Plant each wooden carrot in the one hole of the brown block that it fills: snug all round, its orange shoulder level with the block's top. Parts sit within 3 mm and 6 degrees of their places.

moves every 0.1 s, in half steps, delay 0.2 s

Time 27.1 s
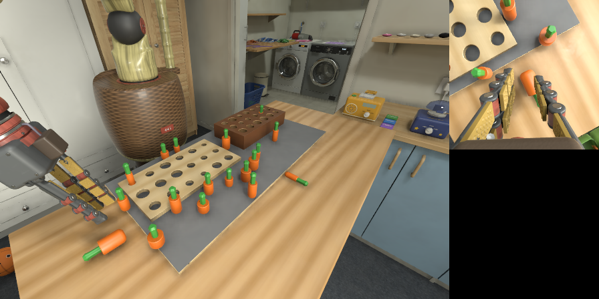C533 R433579315533594513537500407029e409451393

R467528457507466489500
R471538464507466489500
R483540480507474491500
R494534494504484495500
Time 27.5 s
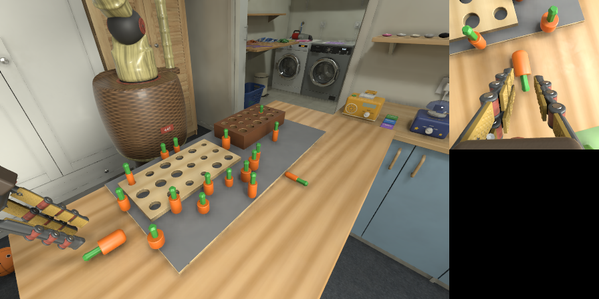C533 R425584304537589527560500420029e403467379

R499516503501492497500
hold
Re501520502
hold
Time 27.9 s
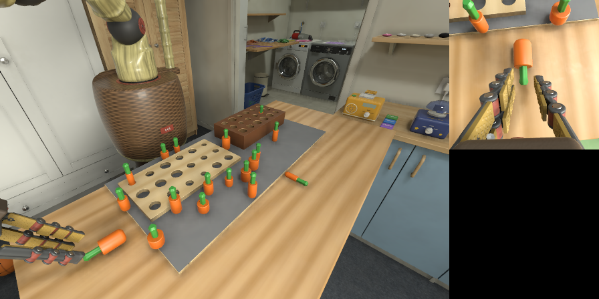C533 R424591302537587534568500427029e402480372

hold
hold
hold
R501496506
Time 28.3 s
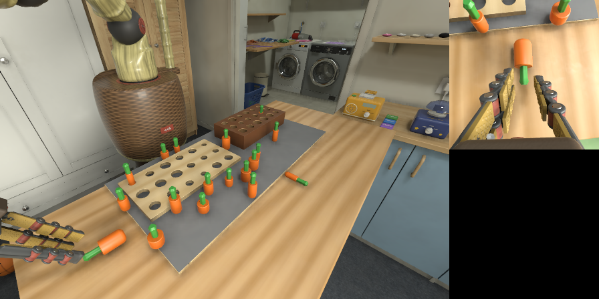C533 R424591302537587534568499427029e402481373

R503494505
R503494505
hold
hold
hold
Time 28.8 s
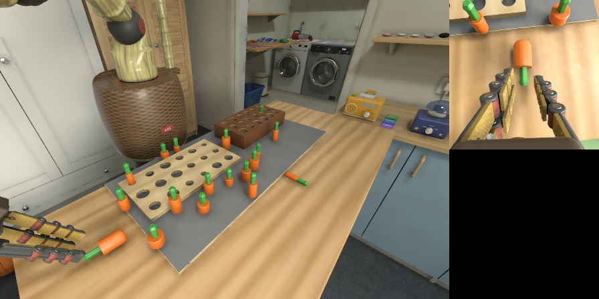C533 R424591303537587533568499427029e402480373

R499498503
R499502503
R499506503
R499508503
R499508503
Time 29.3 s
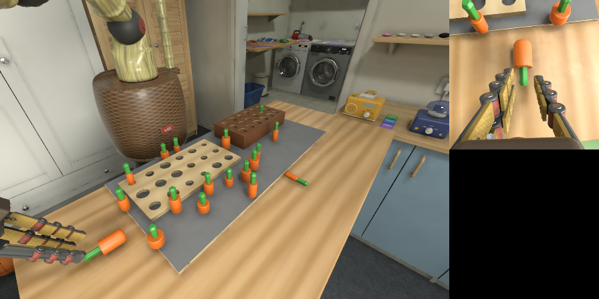C533 R424592303537587534568500427029e402481373

R498508504
R498508504
R499508503
R499508503
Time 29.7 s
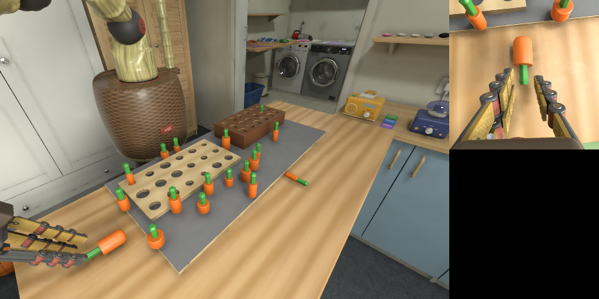C533 R424594303537587534568500427029e402482372

R499506503
R499506503
R501506502
R501508502
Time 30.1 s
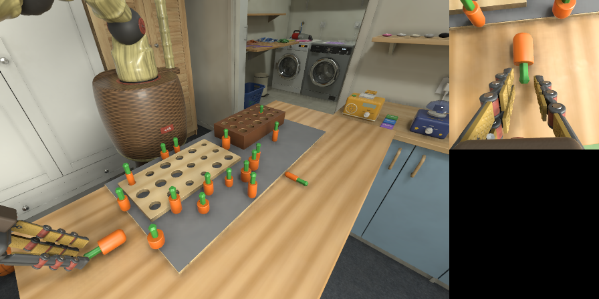C533 R424596303537587534568500427029e402484372

R499508503
R500508504
R499506503
R499506503
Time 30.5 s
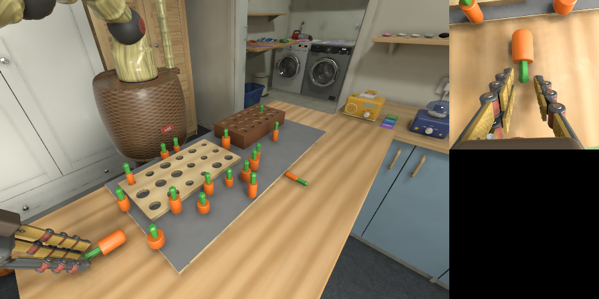C533 R424599302537587534568500427029e402486371

R500496504
R499496503
hold
R499496503
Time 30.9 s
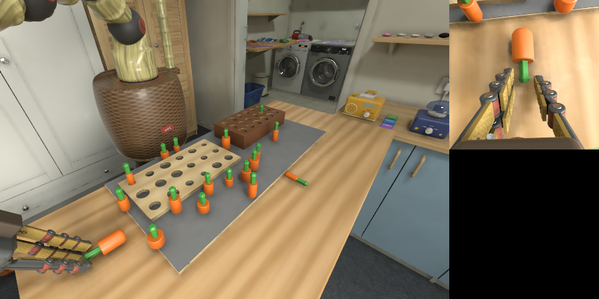C533 R424600303537587534568500427029e402487371

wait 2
R500496504500498500471
R502496503
R502496503500498500500
hold
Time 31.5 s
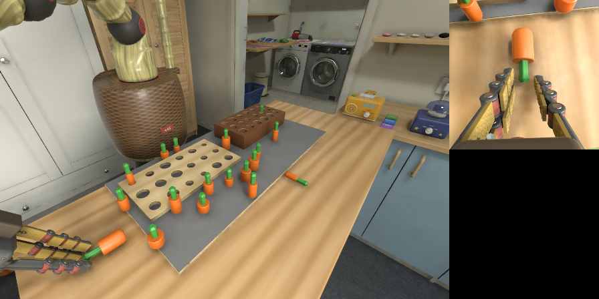C533 R424600303537587534568500427029e402487371

hold
hold
hold
hold
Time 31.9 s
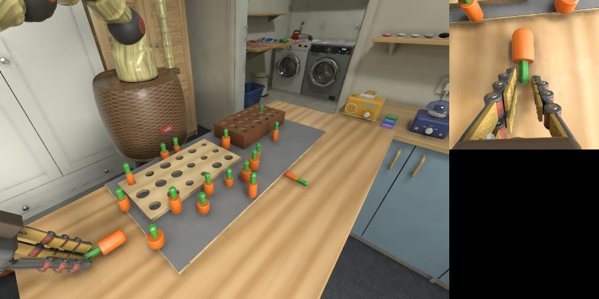C533 R424600303536587534569500428018e402487371

R499478503
R500458504498500501500
R503426505492504507500
R508406514488508514500
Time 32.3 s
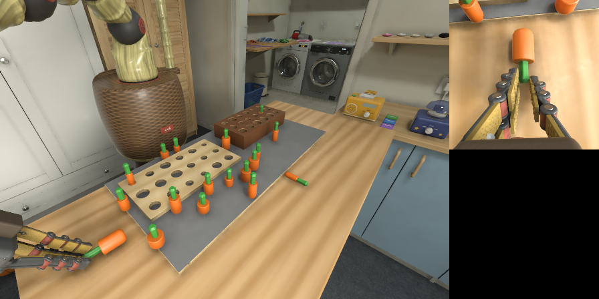C533 R424599303536587534569500428014e402486371

R517392525484510519500
R528398539484508519500
R542414554486508520500
R553432566488510519500
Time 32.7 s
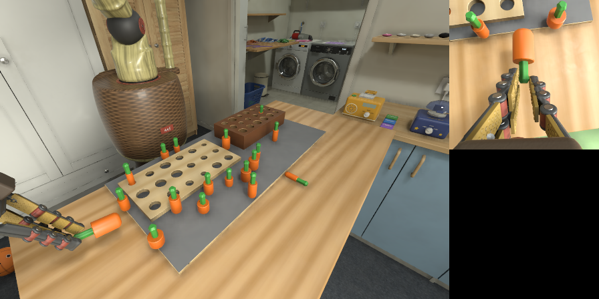C533 R426582305530592525565499424014e405466380

R561456578488510519500
R565472585486510520500
R569484589486510520500
R569488589486510520500
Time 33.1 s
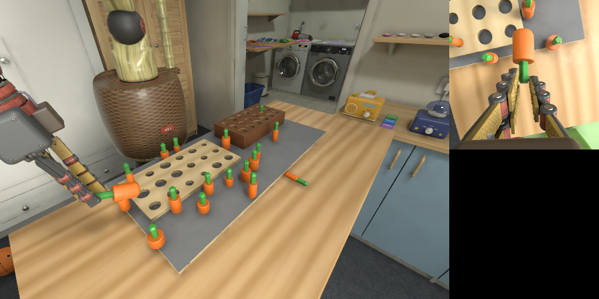C533 R436568317518598513560500420014e414444398

R568492587488510519500
R568494587489510521500
R568494587489510521500
R569494589489510521500
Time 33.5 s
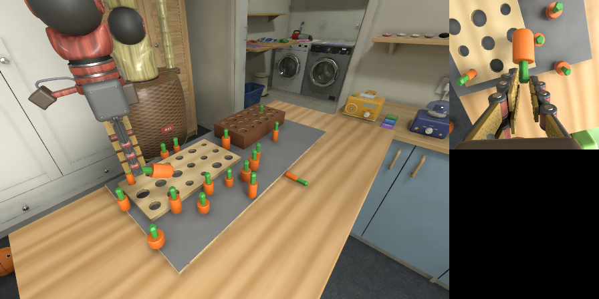C533 R451566335503600501553500415014e424434415

R568492590489510521500
R567492588489510521500
R568492587491510520500
R567494588492510521500
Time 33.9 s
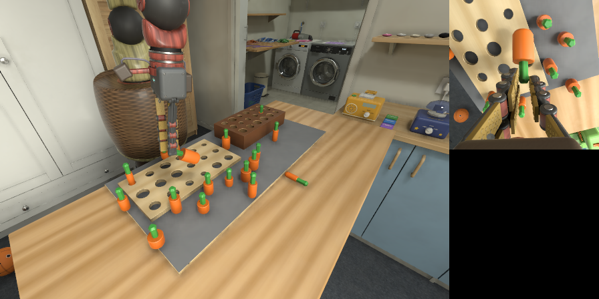C533 R466565353486599493547500412014e433430428

R567496588492512521500
R567496588492512521500
R566494587492510521500
R566494587492510521500
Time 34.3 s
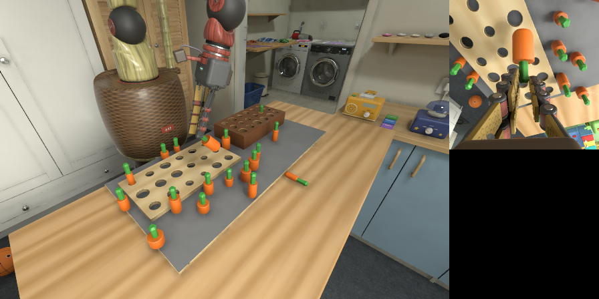C533 R479564368472595488542501409014e444430436

R566494587493512523500
R566494587494512522500
R566494587494510522500
R564494588494510522500
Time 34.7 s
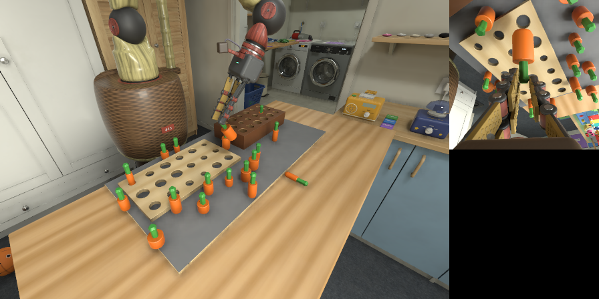C533 R496563389453587483534500406014e459435441

R564494588496512524500
R566494587496512524500
R565494585496510524500
R563494586496510524500
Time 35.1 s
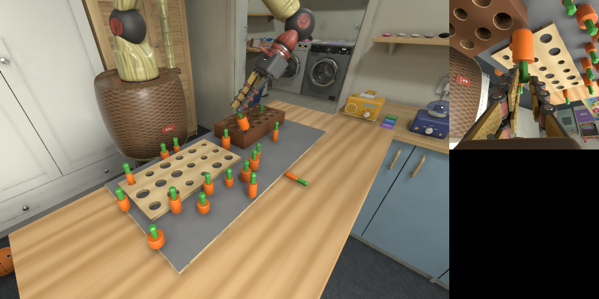C533 R511562407438577483527501404014e476444447

R564496588496512524500
R563498586497512523500
R560502581497510523500
R552508571499510522500
